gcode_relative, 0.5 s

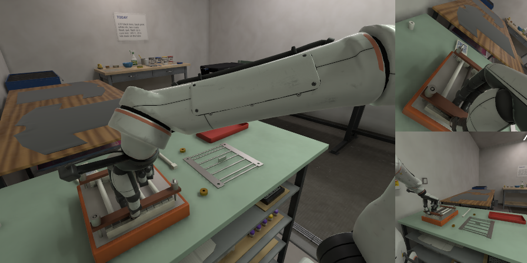R 455 270 100, -3 0 -100, 100 -2 -3, 19, tips 21 46 176, 34 86 179, 9 86 178, -14 57 87, -30 57 78. Base. Camera 57 355 468, 73 -53 -42, -60 -80 -2

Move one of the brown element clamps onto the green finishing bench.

G91 G1 X-0.1 Y0.1 Z4.0 A0.0 B0.0 C0.0 S4.2
M100 (ring) -0.8 1.3 -4.2
M100 (little) -0.9 1.8 -4.9
